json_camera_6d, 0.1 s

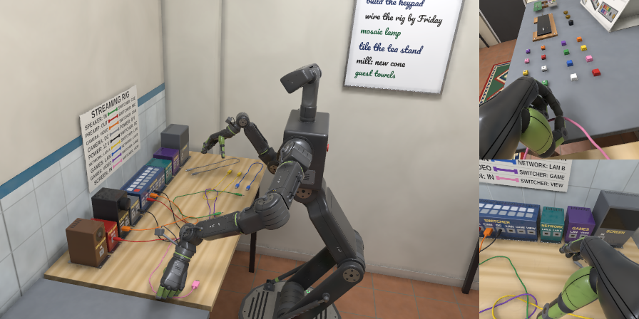R -132 -29 2076, -25 97 -2, -87 -22 44, 96, tips 15 -12 123, 21 106 124, 4 106 125, -13 107 122, -28 104 102. L -262 442 1359, -45 81 39, 4 -42 91, 0, tips 17 -38 107, 20 -51 108, 7 -45 64, -10 -43 56, -22 -42 51. Base. Camera 1826, 4 -91 -42
{"right": {"position": [-0.132, -0.029, 2.076], "rotation": [-0.424, -0.131, -0.896, -0.869, -0.219, 0.444], "gripper": 0.096, "thumb": [0.015, -0.012, 0.123], "index": [0.021, 0.106, 0.124], "middle": [0.004, 0.106, 0.125], "ring": [-0.013, 0.107, 0.122], "little": [-0.028, 0.104, 0.102]}, "left": {"position": [-0.262, 0.442, 1.359], "rotation": [-0.895, -0.419, -0.156, 0.038, -0.420, 0.907], "gripper": 0.000, "thumb": [0.017, -0.038, 0.107], "index": [0.020, -0.051, 0.108], "middle": [0.007, -0.045, 0.064], "ring": [-0.010, -0.043, 0.056], "little": [-0.022, -0.042, 0.051]}, "base": [0.000, 0.000, 0.000]}

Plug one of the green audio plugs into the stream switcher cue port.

{"right": {"position": [-0.132, -0.029, 2.077], "rotation": [-0.424, -0.132, -0.896, -0.869, -0.218, 0.444], "gripper": 0.096, "thumb": [0.015, -0.012, 0.123], "index": [0.021, 0.106, 0.124], "middle": [0.004, 0.106, 0.125], "ring": [-0.013, 0.107, 0.122], "little": [-0.028, 0.104, 0.102]}, "left": {"position": [-0.261, 0.442, 1.382], "rotation": [-0.895, -0.418, -0.156, 0.037, -0.419, 0.907], "gripper": 0.000, "thumb": [0.018, -0.043, 0.104], "index": [0.020, -0.046, 0.105], "middle": [0.007, -0.045, 0.064], "ring": [-0.010, -0.043, 0.056], "little": [-0.021, -0.042, 0.051]}, "base": [0.000, 0.000, -0.001]}
